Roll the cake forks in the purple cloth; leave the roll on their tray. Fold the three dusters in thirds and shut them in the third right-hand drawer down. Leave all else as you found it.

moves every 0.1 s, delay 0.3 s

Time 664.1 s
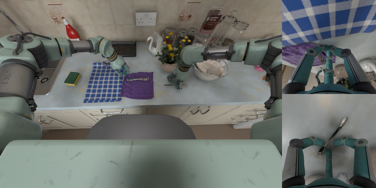C560 R561638349500600500491500600028t500478632i519511633m481511633e610547310 L477634370537593507463508593000t500505648i507496647m494498648e411552317 E500560

hold
R498499499
hold
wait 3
R500499498
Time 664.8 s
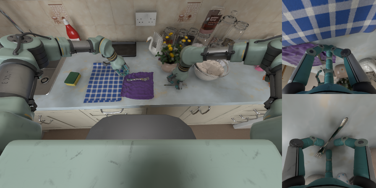C560 R560638349500600500491500600028t500478632i519511633m481511633e610547310 L477634370537593507463508593000t500505648i507496647m494498648e411552317 E500560

R500501498
R500504499
R501505499
R500505499
R500504499
R500498498
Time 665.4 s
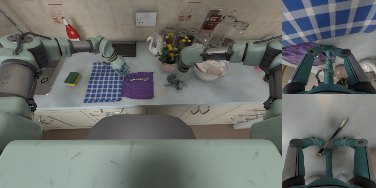C560 R560640349500600500491500600028t500478632i519511633m481511633e610548310 L477634370537593507463508593000t500505648i507496647m494498648e411552317 E500560

R500498498
hold
hold
hold
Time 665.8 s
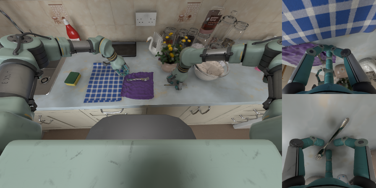C560 R561640349500600500491500600028t500478632i519511633m481511633e610548310 L477634370537593507463508593000t500505648i507496647m494498648e411552317 E500560

hold
Rt500506500i496498500m504498500
hold
Ri496498500m505498500
Rt500504500i496497500m504498500
Ri496497500m504498500
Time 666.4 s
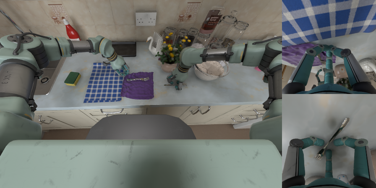C560 R561640349500600500491500600021t500482632i517510633m483509633e610548310 L477634370537593507463508593000t500505648i507496647m494498648e411552317 E500560

Rt500503500i496497500m504497500
Rt500504500i495498500m504497500
Rt500504500i495498500m504497500
Rt500499500i495498500m505498500
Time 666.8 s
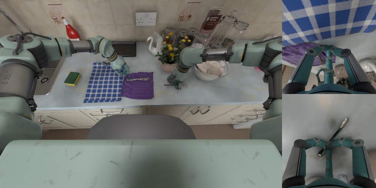C560 R561640349500600500491500600013t500486632i513507633m487508633e610548310 L477634370537593507463508593000t500505648i507496647m494498648e411552317 E500560

Ri496497500m505498500
R499500499i496496500m505498500
Rt500502499i499498498m501499498
Rt500505498i496497496m503498496
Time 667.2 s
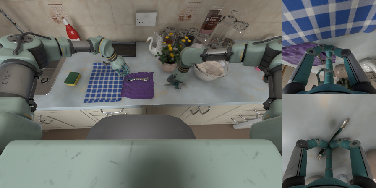C560 R561640349500600500491500600005t500487633i507505633m492505633e610548310 L477634370537593507463508593000t500505648i507496647m494498648e411552317 E500560

Rm504498496
hold
R500500499m504498497
hold
hold
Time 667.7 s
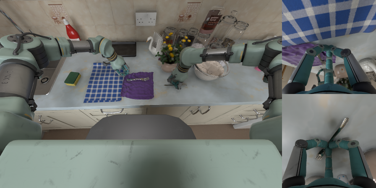C560 R560640349500600500491500600002t500488632i506505632m493503632e610548310 L477634370537593507463508593000t500505648i507496647m494498648e411552317 E500560

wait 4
R500499499
hold
R500500499
hold
hold
hold
R500499499
hold
hold
R500495499
R500491499
R500488499
R499487498
R500487498
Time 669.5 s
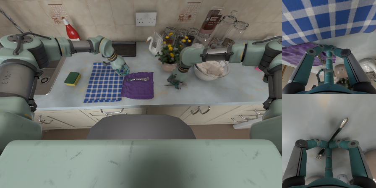C560 R561639349500600500491500600002t500488632i506505632m493503632e610547310 L477634370537593507463508593000t500505648i507496647m494498648e411552317 E500560

R500487499
R500491499
hold
hold
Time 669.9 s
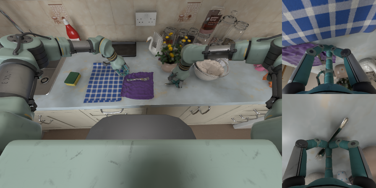C560 R561634349500600500491500600002t500488632i506505632m493503632e611545309 L477634370537593507463508593000t500505648i507496647m494498648e411552317 E500560

hold
R496497497500496500500
R493496495500492500500
R487494492501486500500
R484494491501482499500
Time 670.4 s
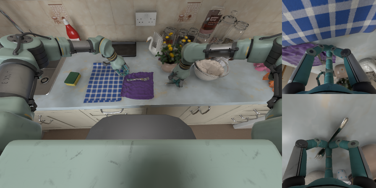C560 R560634348500600500489500599002t500488632i506505632m493503632e611544309 L477634370537593507463508593000t500505648i507496647m494498648e411552317 E500560

R481493489501479499500
R480493489500478500500
R480493489500477500500
R481493489500477500500
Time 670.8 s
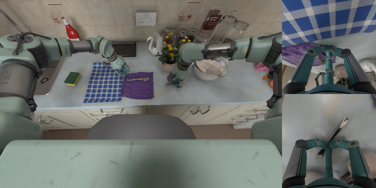C560 R555632346500600500471500596002t500488632i506505632m493503632e609544311 L477634370537593507463508593000t500505648i507496647m494498648e411552317 E500560

R483495490500477500500
R484495493500478500500
R485497495500478500500
R486498497500478500500
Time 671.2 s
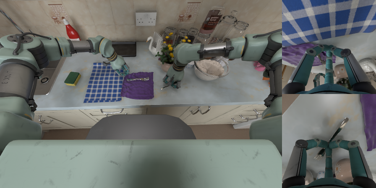C560 R549630343500600500446500584002t500488632i506505632m493503632e607543312 L477634370537593507463508593000t500505648i507496647m494498648e411552317 E500560

R487499497500478500500
R487498498500478500500
R487498498500478500500
R487498498500478500500
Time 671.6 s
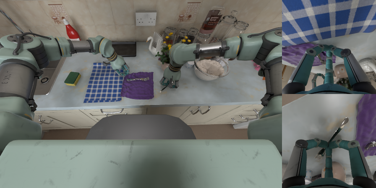C560 R544630342500600500426500567002t500488632i506505632m493503632e604544314 L477634370537593507463508593000t500505648i507496647m494498648e411552317 E500560

R488499498500478500500
R488498498500478500500
R487498498500478500500
R487498498500478500500
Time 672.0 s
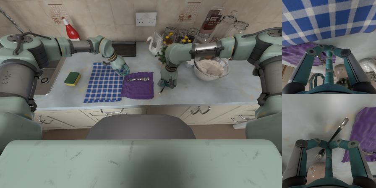C560 R540630341500600500411500545002t500488632i506505632m493503632e601546316 L477634370537593507463508593000t500505648i507496647m494498648e411552317 E500560

R487499498500478500500
R488499498500478500500
R487498498500478500500
R487498498501478500500
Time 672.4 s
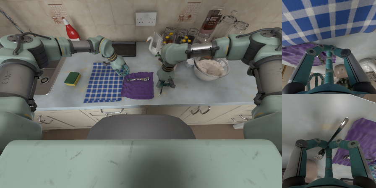C560 R535630341500600500401500516002t500488632i506505632m493503632e598547317 L477634370537593507463508593000t500505648i507496647m494498648e411552317 E500560

R487498498501478500500
R487499498500477500500
R487499499500478500500
R488499501500478500500
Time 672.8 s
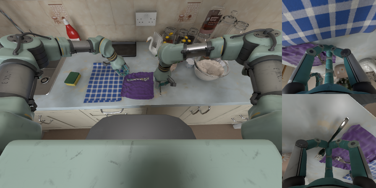C560 R531630341500600500400500493002t500488632i506505632m493503632e594548319 L477634370537593507463508593000t500505648i507496647m494498648e411552317 E500560

R488498503500478500500
R488498504500477500500
R487498505500478500500
R487499505500478500500
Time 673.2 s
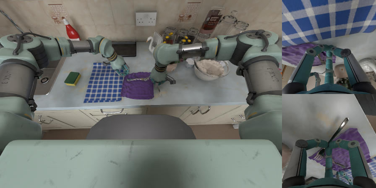C560 R526630341500600500406500466002t500488632i506505632m493503632e591550320 L477634370537593507463508593000t500505648i507496647m494498648e411552317 E500560

R487499505500478500500
R487499505500478501500
R487498505501478501500
R488498505501478500500
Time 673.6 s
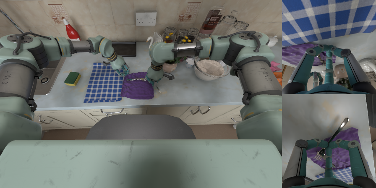C560 R521630344500600499420500440002t500488632i506505632m493503632e586552322 L477634370537593507463508593000t500505648i507496647m494498648e411552317 E500560

R488499505501478500500
R487499504500478500500
R487499504500478500500
R487498505500478500500
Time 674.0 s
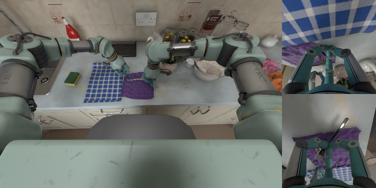C560 R517630346500600500437500423002t500488632i506505632m493503632e582554323 L477634370537593507463508593000t500505648i507496647m494498648e411552317 E500560

R487498505501478500500
R487499505500478500500
R485500506500479500500
R483501508500481500500
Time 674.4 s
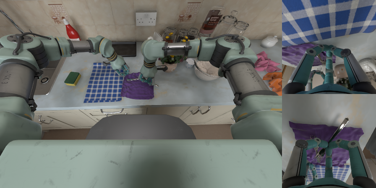C560 R512630348500600500462500407002t500488632i506505632m493503632e578556323 L477634370537593507463508593000t500505648i507496647m494498648e411552317 E500560

R478503510501485500500
R475506512501488500500
R476506511500492500500
R481505509500494501500
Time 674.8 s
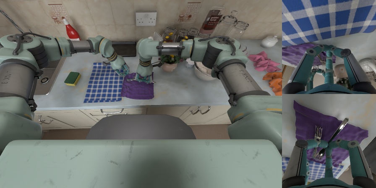C560 R507630351500600499482499402002t500488632i506505632m493503632e571558324 L477634370537593507463508593000t500505648i507496647m494498648e411552317 E500560

R489501505
hold
R500498500501500500500
hold
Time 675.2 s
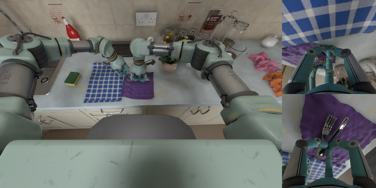C560 R499633354500600499490499400002t500488632i506505632m493503632e563561325 L477634369537593507463508593000t500505648i507496647m494498648e411552317 E500560

R501499499
hold
R501500498
R501501499500499500500
R501503499
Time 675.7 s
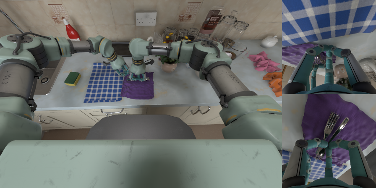C560 R499633355500600500490500400002t500488632i506505632m493503632e562561325 L477634370537593507463508593000t500505648i507496647m494498648e411552317 E500560

R500503499500498500500
R500503499
R500502499
R501503499500499500500
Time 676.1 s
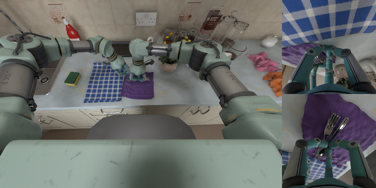C560 R499634355500600500492500400002t500488632i506505632m493503632e562562325 L477634370537593507463508593000t500505648i507496647m494498648e411552317 E500560

R500502499
R501501499500499500500
hold
R501499499
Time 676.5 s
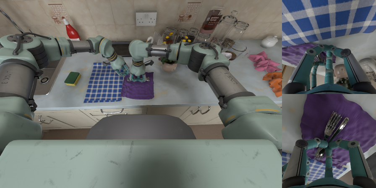C560 R499635355500600500493500400002t500488632i506505632m493503632e561563324 L477634370537593507463508593000t500505648i507496647m494498648e411552317 E500560

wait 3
Rt500500499i500499498m501500498
Rt500495500i507503500m494504500
Rt500492501i511505500m490506500
Rt500492501i510506501m490506501
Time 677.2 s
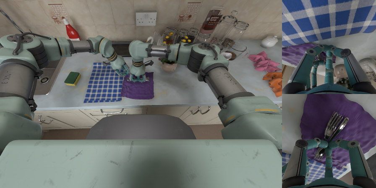C560 R499636355500600500493500400002t500488632i506505632m493503632e561563324 L477634370537593507463508593000t500505648i507496647m494498648e411552317 E500560

hold
hold
hold
hold
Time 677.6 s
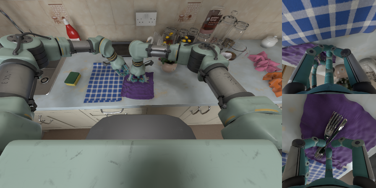C560 R499636355500600500493500400022t500480633i516509632m484509632e561563324 L477634370537593507463508593000t500505648i507496647m494498648e411552317 E500560

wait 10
R502498499
hold
hold
hold
R501492498
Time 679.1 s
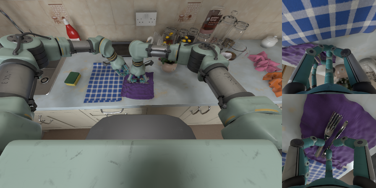C560 R499636355500600500493500400025t500479633i518511633m482510633e561563324 L477634370537593507463508593000t500505648i507496647m494498648e411552317 E500560

R501485498
R503479498500504500500
R506478497500508500500
R511482495500515500500
R515487494500520500500
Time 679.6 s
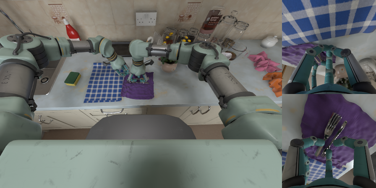C560 R499633355500600500493500400025t500479633i518511633m482510633e562561325 L477634370537593507463508593000t500505648i507496647m494498648e411552317 E500560

R517492494500523500500
R517493494500524500500
R516493494500524500500
R516493493500524500500
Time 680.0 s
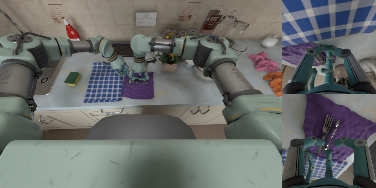C560 R503627354500600500476500403025t500479633i518511633m482510633e567556325 L477634370537593507463508593000t500505648i507496647m494498648e411552317 E500560

R516493493500524500500
R516493493500524500500
R517493494500523500500
R516493494500523500500
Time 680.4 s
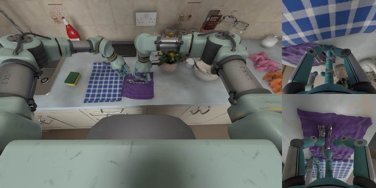C560 R508625352500600500449500414025t500479633i518511633m482510633e573552325 L477634370537593507463508593000t500505648i507496647m494498648e411552317 E500560

R516494494500524500500
R516493494500524500500
R517493494500524500500
R516493494500523500500
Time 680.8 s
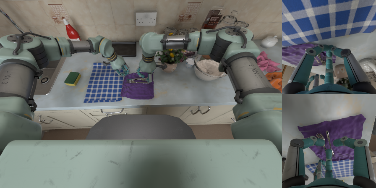C560 R513624350500600500427500432025t500479633i518511633m482510633e578548324 L477634370537593507463508593000t500505648i507496647m494498648e411552317 E500560

R514494494500520500500
R510495495500515500500
R506497496500509500500
hold
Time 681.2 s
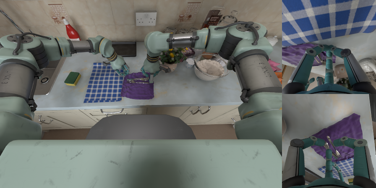C560 R519622349500600500410500456025t500479633i518511633m482510633e583545323 L477634370537593507463508593000t500505648i507496647m494498648e411552317 E500560

hold
hold
hold
hold
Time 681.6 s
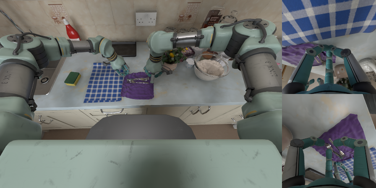C560 R521621348500600500406500466025t500479633i518511633m482510633e584544322 L477634370537593507463508593000t500505648i507496647m494498648e411552317 E500560

Rt500498502i502501502m498501502
Rt500485511i513507511m487508511
Rt500466515i533518516m467519516
Rt500454512i546526512m455527512
Rt500460504i540523503m460523503
Rt500471498
hold
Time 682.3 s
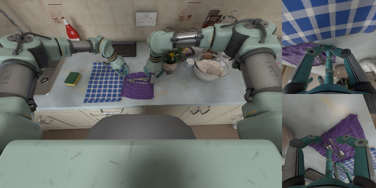C560 R521621348500600500406500466074t500455647i539522647m461522647e584544323 L477634370537593507463508593000t500505648i507496647m494498648e411552317 E500560

hold
hold
R500499500500502500500t500512500i493496500m507496500
R500499501500505500500t500513500i490494500m510494500
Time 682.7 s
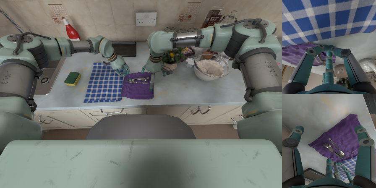C560 R521621348500600500406500466142t500418647i570540647m429541647e584544323 L477634370537593507463508593000t500505648i507496647m494498648e411552317 E500560

R500499502501509501500t500511499i491495499m509495499 L501498498500501501500
R501498502501512501500t500507499i492495499m508495499 L501498498500501502500
R501498503501514501500t500506500i491495499m509495499
R501498503501514500500t500505500i490494500m510494500 L500499499501501502500
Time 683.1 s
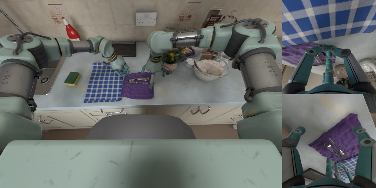C560 R521621348500600500405500469127t500429647i562536647m438536648e584543323 L477634370537593507463508593000t500505648i507496647m494498648e411552317 E500560

R500499503501514500500t500505500i489494500m510494500 L500499499501501502500
R500499503501514500500t500506500i489494500m511494500 L500499499501501502500
R500499503501514501500t500507500i489494500m510494500 L500498498500501502500
R500498503502514501500t500508500i489494500m510494500 L500498498500501502500
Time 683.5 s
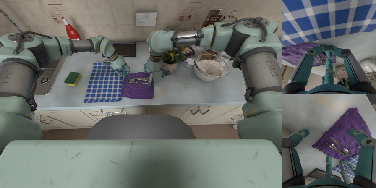C560 R521621350499600501401500484105t500437646i551529647m448530647e584542323 L477634370535593507465507593000t500505648i507496647m494498648e412551317 E500560

R500498503502514501500t500509500i490494500m510494500 L501498498500501502500
R501498503501514500500t500509500i490494500m510494500 L501499499501501502500
R501499503501514500500t500509500i490494500m511494500
R500499503501514500500t500512500i490494500m511494500 L500498499500501502500
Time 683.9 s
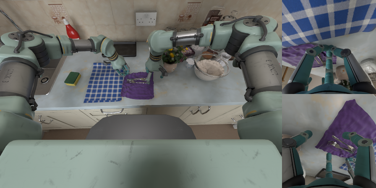C560 R521621351499600503400499501080t500446646i539522647m460523647e583541323 L477634369533594507466506594000t500505648i507496647m494498648e413550318 E500560

R500499503501514500500t500512500i490494500m511494500 L500498498500501502500
R500499503501514501500t500512500i489494500m511494500 L501498498500501502500
R500499504501514501500t500512500i494496500m506496500 L501499498501501502500
R500499504501514501500t500512500i495497500m505497500
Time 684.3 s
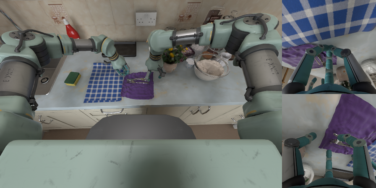C560 R521621353500600504402499518053t500459647i527515647m473516647e582540323 L477634370531595507467505594000t500505648i507496647m494498648e414549318 E500560

R501500505501514501500t500512500i497498500m504498500 L500498499500501502500
R501501505501514501500t500501500i496498499m504498499 L500498499500501502500
R501502506501514501500t500503498i492495497m508495497 L500498499500501502500
R501502507501514501500t500501500i499500500m501499500 L500499498501501502500
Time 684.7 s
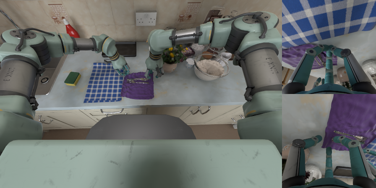C560 R520621355500600505406498535030t500474647i519511647m481511647e581539323 L477634370529595507467503595000t500505648i507496647m494498648e415549319 E500560

R501502507501514501500t500506499i497498499m503498499 L501499498
R501502506501514501500t500507498i495497497m505497497 L501499498500501502500
R501502506501514501500t500500501i502501501m498502501 L501498498500501502500
R501502506501514501500t500500502i504503502m496503502 L501498499500501502500
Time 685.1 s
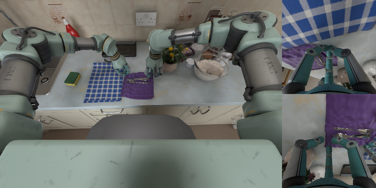C560 R521622357499600506414496550020t500478646i514508646m486508646e581540323 L477634370527596507469502595000t500505648i507496647m494498648e415548319 E500560

R501502506501514501500t500499502 L501498499501501502500
R501502506501514501500
R501502506501514501500 L500498498501501502500
R501502506501514501500 L500499498500501502500
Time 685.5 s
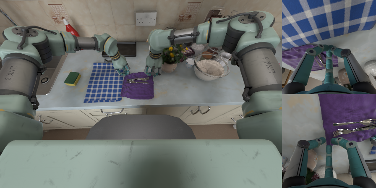C560 R521623360499600507423495564020t500480647i515509646m485509646e580540324 L477634369525597506470502595000t500505648i507496647m494498648e417547320 E500560

R501502506501514501500 L500499498500501502500
R501502506501514501500 L500499498500501502500
R501502507501514501500
R501502507501514501500 L501498498500501502500
